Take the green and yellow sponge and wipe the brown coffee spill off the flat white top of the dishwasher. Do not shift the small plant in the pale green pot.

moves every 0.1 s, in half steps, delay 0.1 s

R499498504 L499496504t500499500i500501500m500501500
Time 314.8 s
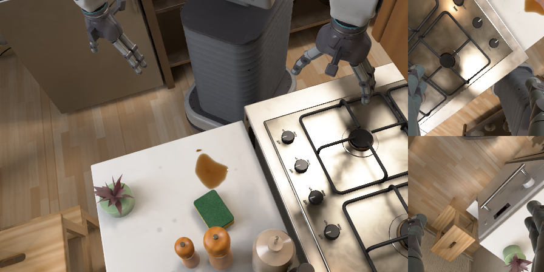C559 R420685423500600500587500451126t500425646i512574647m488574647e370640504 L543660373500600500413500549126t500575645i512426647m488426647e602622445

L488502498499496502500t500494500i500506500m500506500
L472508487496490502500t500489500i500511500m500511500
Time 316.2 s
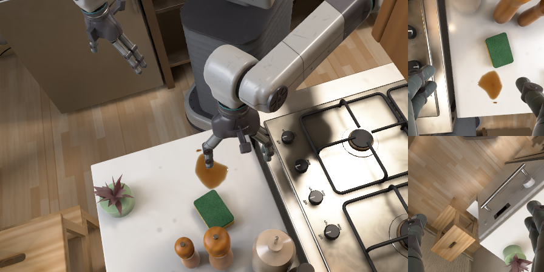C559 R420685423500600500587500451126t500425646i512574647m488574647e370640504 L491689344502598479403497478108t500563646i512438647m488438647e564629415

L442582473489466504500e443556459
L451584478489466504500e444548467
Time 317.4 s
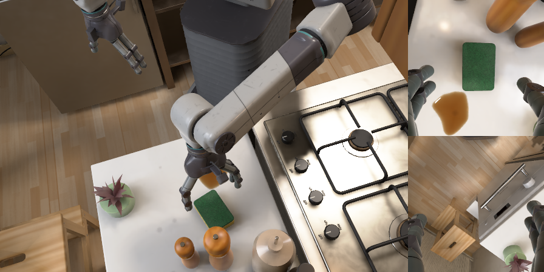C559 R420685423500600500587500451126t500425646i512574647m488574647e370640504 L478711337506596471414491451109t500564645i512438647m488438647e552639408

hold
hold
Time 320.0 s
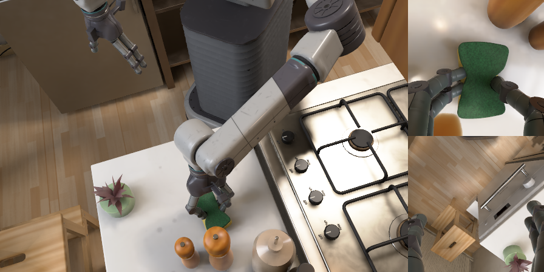C559 R420685423500600500587500451126t500425646i512574647m488574647e370640505 L477728333506596471414491451033t500529645i512480647m488479647e549650404

Lm500503499
Lt500497499i500503499
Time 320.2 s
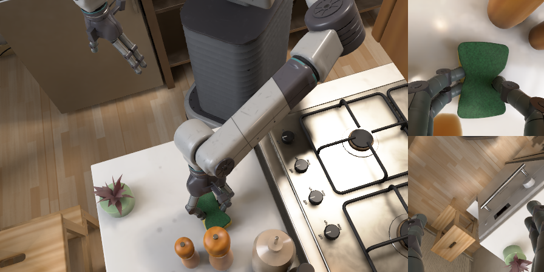C559 R420685423500600500587500451126t500425646i512574647m488574647e370640505 L477728333506596471414491451036t500531646i512479647m488478647e549650404

Li500503499m500504499
L502496501m500504499
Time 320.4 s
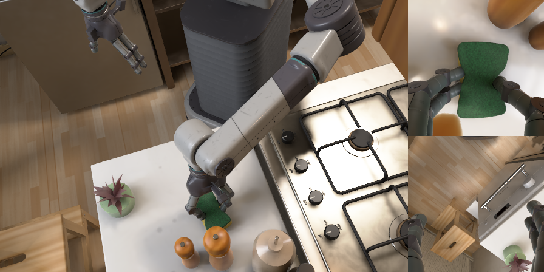C559 R420685423500600500587500451126t500425646i512574647m488574647e370640505 L477728333506596471414491451037t500532646i512478647m488477647e549650404

L500492503
L499482507
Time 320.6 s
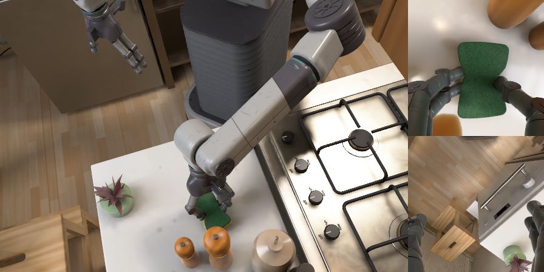C559 R420685423500600500587500451126t500425646i512574647m488574647e370640505 L477728333506596471414491451038t500533646i512478647m488477647e549650404

L496472515
L489460532m500504499
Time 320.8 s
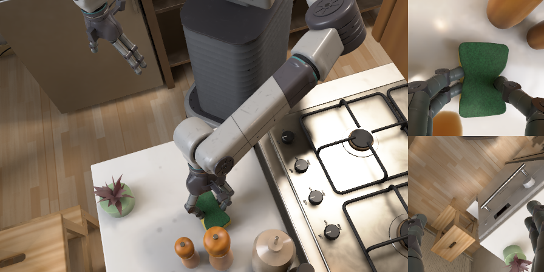C559 R420685423500600500587500451126t500425646i512574647m488574647e370640505 L477725334506596471414491451038t500533646i512478647m488477647e549649404

L482458553
L475478568i500503499
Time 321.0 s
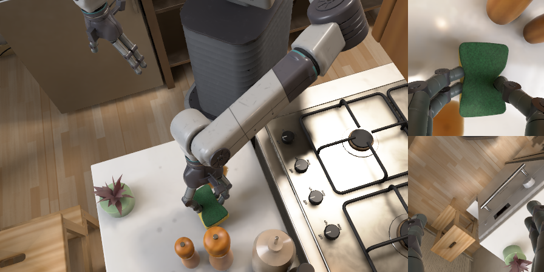C559 R420685423500600500587500451126t500425646i512574647m488574647e370640505 L475721340506596471414490451038t500533646i512478647m488477647e551645406

L473506574t500495499e494498501
L477526562
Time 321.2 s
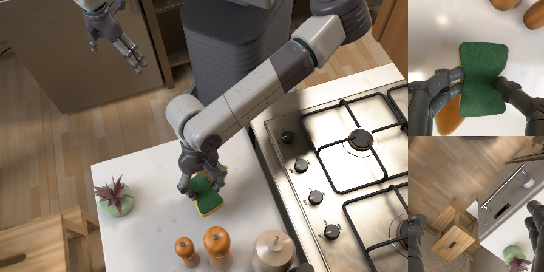C559 R420685423500600500587500451126t500425646i512574647m488574647e370640504 L472722348506595471414490451038t500533646i512477647m488477647e551644406

L485536540
L491530524
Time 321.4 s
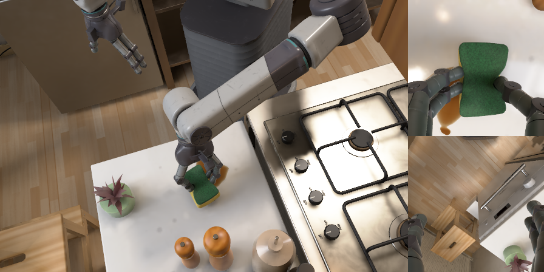C559 R420685423500600500587500451126t500425646i512574647m488574647e370641504 L470726352506596471414491451039t500533646i512477647m488477647e550644406

L494522516
L498510509
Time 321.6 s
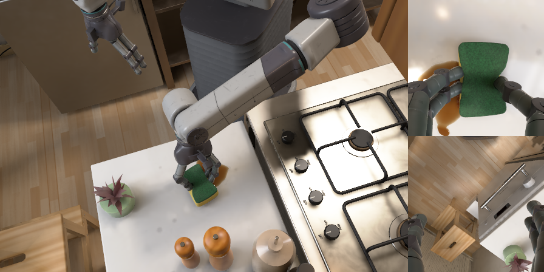C559 R420685423500600500587500451126t500425646i512574647m488574647e370640504 L470728353506595471414490450039t500533646i512477647m488477647e550645406

hold
hold
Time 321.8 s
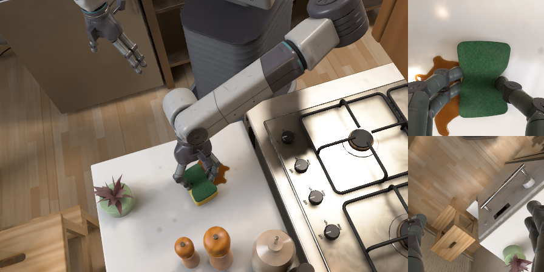C559 R420685423500600500587500451126t500425646i512574647m488574647e370640504 L470729354506595471414490450040t500534646i512477647m488477647e550645406

hold
L514502511
